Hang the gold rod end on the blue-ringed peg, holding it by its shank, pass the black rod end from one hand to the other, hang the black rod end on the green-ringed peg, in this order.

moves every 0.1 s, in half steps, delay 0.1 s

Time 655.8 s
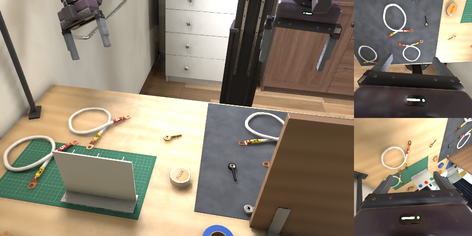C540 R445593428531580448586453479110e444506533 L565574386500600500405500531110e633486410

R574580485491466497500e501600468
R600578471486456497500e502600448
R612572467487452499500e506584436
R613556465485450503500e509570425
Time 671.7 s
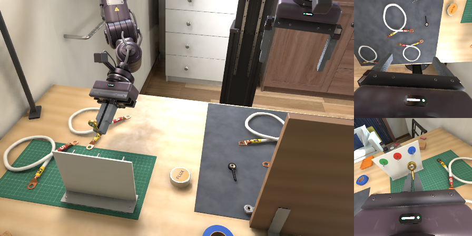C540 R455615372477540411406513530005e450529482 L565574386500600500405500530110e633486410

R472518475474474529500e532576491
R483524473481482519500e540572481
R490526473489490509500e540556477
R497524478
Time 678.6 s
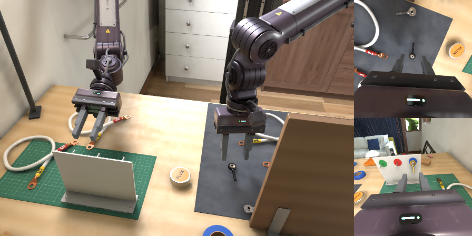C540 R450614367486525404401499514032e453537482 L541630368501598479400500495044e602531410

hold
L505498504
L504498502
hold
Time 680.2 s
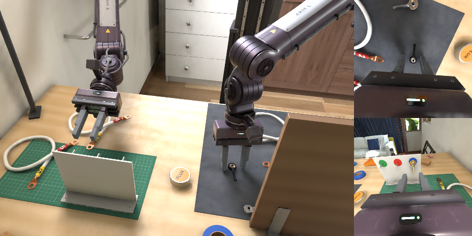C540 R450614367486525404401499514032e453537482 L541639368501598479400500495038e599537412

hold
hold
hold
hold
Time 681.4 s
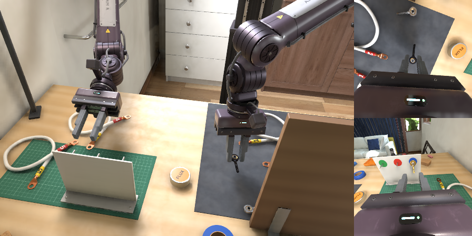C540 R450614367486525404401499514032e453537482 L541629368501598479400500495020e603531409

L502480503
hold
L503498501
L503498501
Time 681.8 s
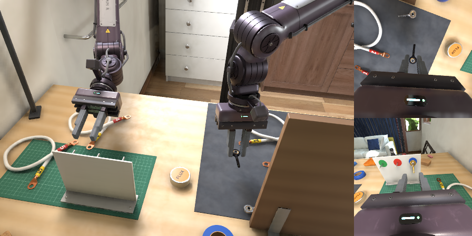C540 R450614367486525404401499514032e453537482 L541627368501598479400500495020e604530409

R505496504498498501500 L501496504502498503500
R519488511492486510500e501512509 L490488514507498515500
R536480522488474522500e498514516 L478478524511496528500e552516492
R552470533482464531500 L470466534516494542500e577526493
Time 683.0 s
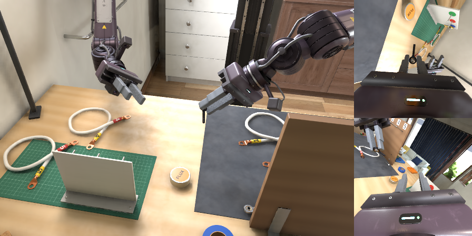C540 R481599388555502417437435457032e449537492 L519603386423564505438427470020e639548415

R568472546477452539500e491464497 L463444538522494555500
R564478532482460531500 L469452532517494548500
R559486517486470523500 L478464524514494536500
R549494499493482514500 L490478514509496521500
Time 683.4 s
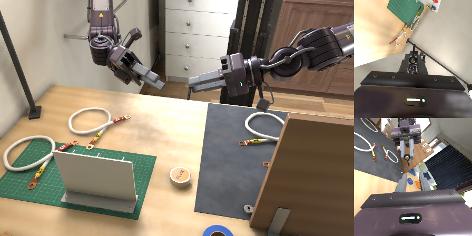C540 R495594396578507437471416454032e446529491 L512592394405529507470415456020e644558424

R536498489497492507500 L499492506503500508500
R522500493
hold
hold
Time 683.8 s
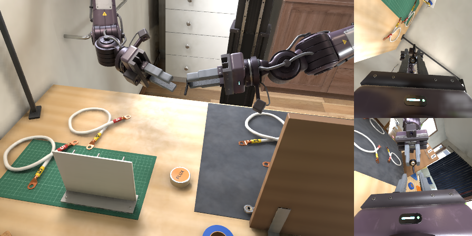C540 R501594395581510442478414455032e447527487 L511591394403523507476415454020e644561426

hold
hold
hold
R503498498
hold
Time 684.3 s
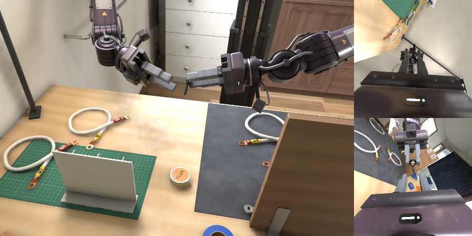C540 R501594395581510442478414455032e447527487 L511591395403524507476415454020e644561426

hold
hold
R511498495499494498497
R520498490497488495494
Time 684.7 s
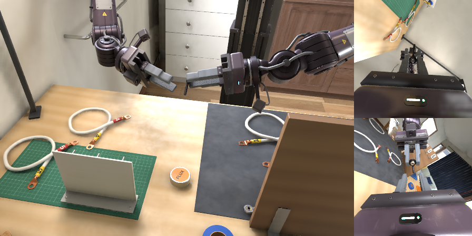C540 R502594394581509442478414454032e447527487 L510591395403524507476415454020e644561426

R526500485497486492500
R528500484497486492492
R528498484497490495500
R526498488498494497500
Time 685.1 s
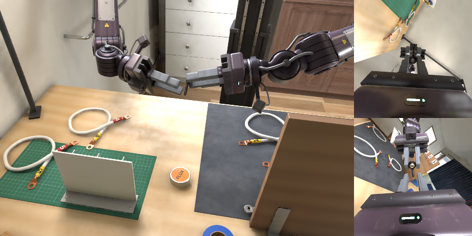C540 R507594390587503452478414454024e453535480 L510591394403524507476415454020e644561426

R519498492499496498500 L502498503
R514500496
hold
hold
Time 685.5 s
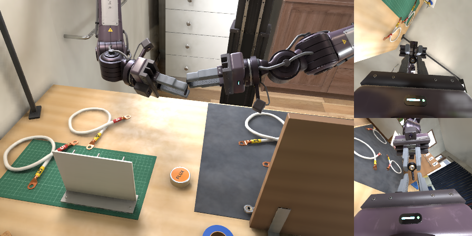C540 R510594389588502453478414454024e454537479 L510591395403523507476415454020e644561426

R502496503500500500476
hold
hold
R503498501
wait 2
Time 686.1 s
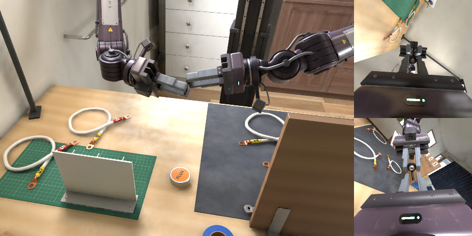C540 R510594389588502453478414454006e454536479 L510591395403523507476415454020e644561426

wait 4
L502498503500500500524
hold
hold
hold
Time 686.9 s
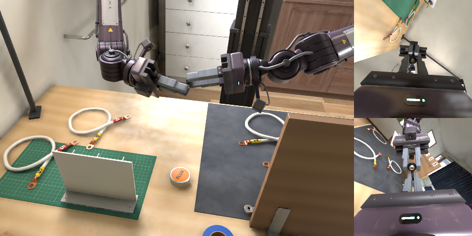C540 R510594389588502453478414454005e454536479 L510591395403523507476415453021e644561426

L503498501
hold
R496498505 L512496500
R485498510502502499500 L528492499
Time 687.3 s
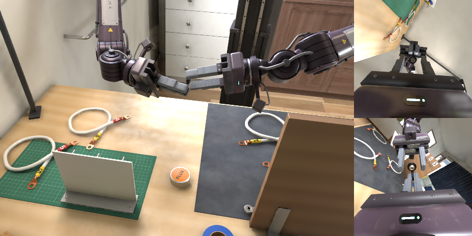C540 R510594389588502453478414454005e454536479 L510591395403523507476415453044e644561426

R474500507506510494500 L547488498
R467504500511520488500 L563484497
R466512489519530481500 L565484498
R468516476524540475500 L561486498
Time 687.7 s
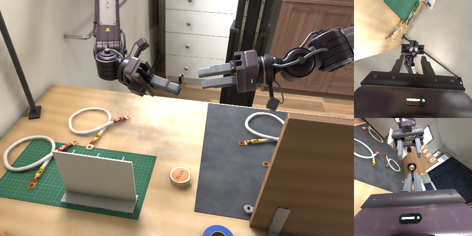C540 R503595389583500444467419451005e452539484 L522588394403524507476415454044e655558429

R469520467526546471500 L542490499
R467522464528550470500 L519494500
R465524465530550469500
R467524467530550469500
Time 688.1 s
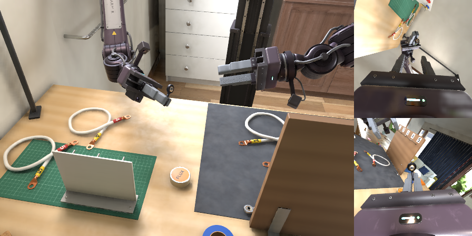C540 R496600381558499419434441454005e452543489 L529586393403523507476415453044e659556430

R468524469530550469500
R466524470530550469500e506510498
R467528471530550469500e507508493
R467528471530550469500
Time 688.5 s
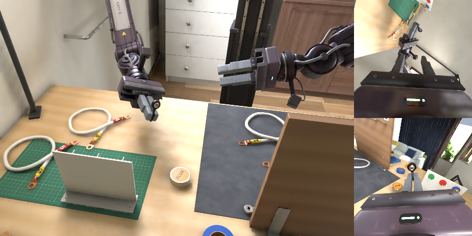C540 R489605375529507405411465470005e453545490 L529586393403523507476415454044e659556430

R468528473530548469500
R469530475529546471500
R475532473524540478500
R480532470518528484500
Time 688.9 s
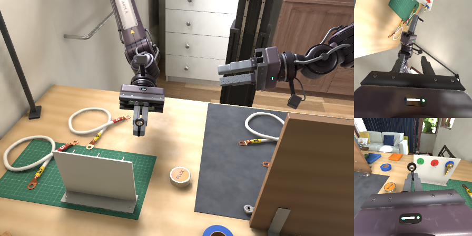C540 R481612368497526404400492501005e455547488 L529586393403523507476415453044e659556430

R486532471510518489500
R493528474504508495500
R498518482
R498506494
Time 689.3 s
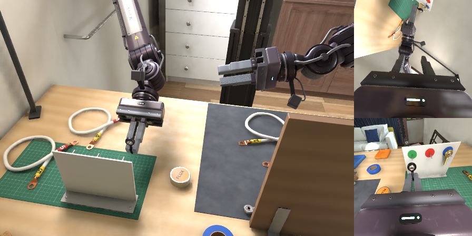C540 R478620361485535408401500516005e461552482 L529586393403523507476415453044e659556430

hold
hold
hold
hold
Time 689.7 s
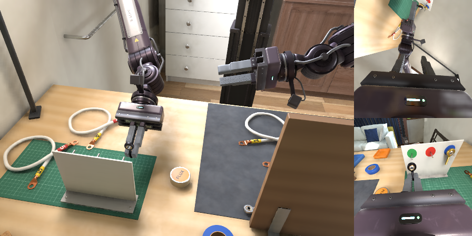C540 R478621360485535408401500516005e461552482 L529586393403523507476415453044e659556430

hold
hold
L498498501
hold
L501500502
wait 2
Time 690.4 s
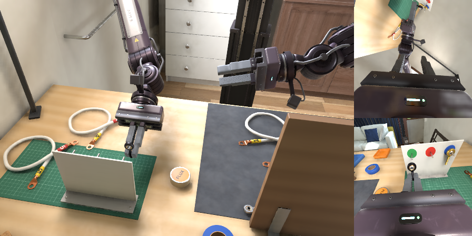C540 R478621360486535408401500515005e461552482 L528587393403523507476415454044e659557430

R499498496500502500500
R498498487
R497498481501502502500
R496500479503504501500
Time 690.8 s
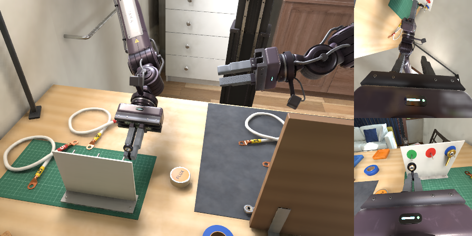C540 R477621357484536408401500517005e462552480 L528587393403523507476415454044e659557430

R497498481
R499496484
R497498488
R500498488
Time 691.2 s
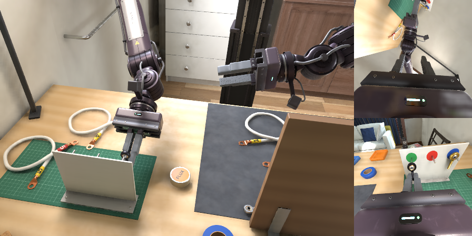C540 R476621353483537409402500518005e464553477 L529587393403523507476415453044e659557430

R500498488
R498498487
R497498485
R497496485
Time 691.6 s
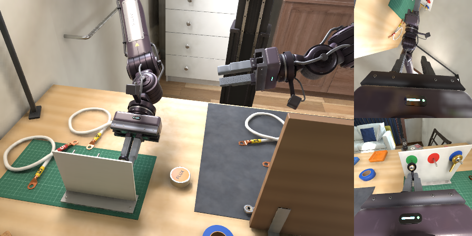C540 R476621349483537408402500518005e467553474 L529587393403523507476415454044e659557430

R498498489
R499498491
hold
hold
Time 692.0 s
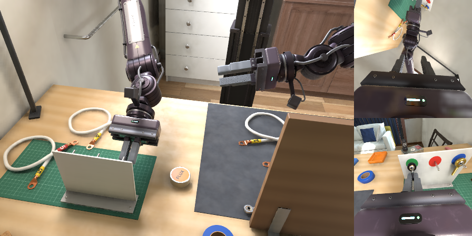C540 R475621347483537408402500518005e469554473 L529587393403523507476415453044e659557430

hold
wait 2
R498498504
hold
hold
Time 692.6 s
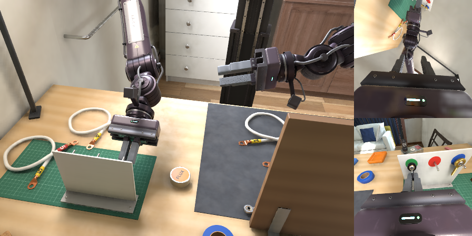C540 R475621347483537409402500518005e468553473 L529587393403523507476415453044e659557430

hold
R502500503
R502500503500500500510
R501500502500500500505
hold
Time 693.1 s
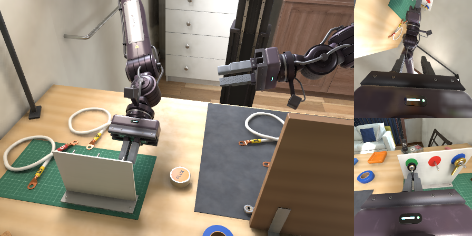C540 R475621347483536408402500518005e469554473 L529587393403523507476415454044e659557430

hold
R499498503
hold
R499496503498500501504
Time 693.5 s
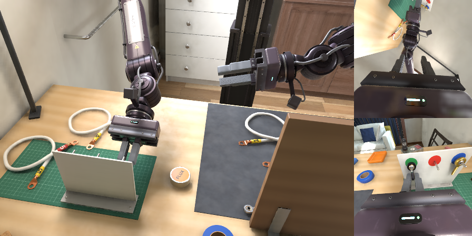C540 R475622347483537409402500518010e469554473 L529587393403523507476415453044e659557430

R502496503
R503498508500500500509
R503494519
R505488533500500500515
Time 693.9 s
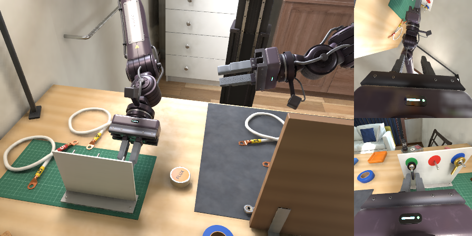C540 R475621349483536408402499518019e467553474 L529587393403523507476415453044e659557430

R509480547
R509472558500500500505
R510470556
R508470545
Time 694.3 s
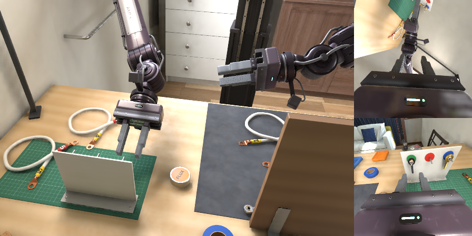C540 R477617359483537409402499518033e461551481 L529587393403523507476415454044e659557430

R506482524
R503494508
hold
hold
